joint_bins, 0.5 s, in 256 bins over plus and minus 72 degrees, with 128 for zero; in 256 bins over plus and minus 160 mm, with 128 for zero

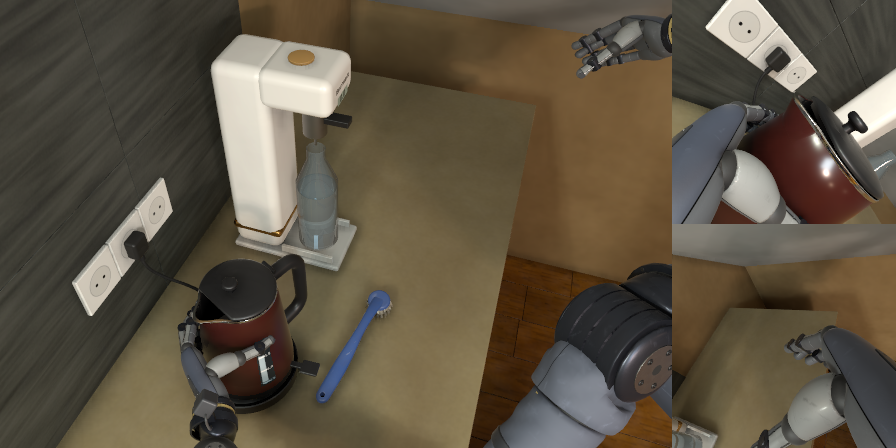R joints 117 42 -77 126 -106 91 -33, 481 -68 425, 42 64 -64, 74 -66 -17, 96, tips 15 -12 123, 21 106 124, 4 106 125, -13 107 122, -28 104 102. L joints -17 41 48 78 124 -60 7, 430 580 154, 59 -80 -5, -80 -59 0, 96, tips 14 18 120, 22 -112 121, 5 -114 122, -12 -115 117, -26 -107 101. Torso joints 772. Camera -131 670 932, 63 -30 -71, -43 -90 0

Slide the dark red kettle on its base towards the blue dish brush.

128 128 128 128 128 128 128 255 128 128 128 128 128 128 128 128 128 128 128 128 128 128 128 127 126 127 133 128 127 129 255 127 127 128 128 128 128 128 128 128 128 128 128 129 127 128 128
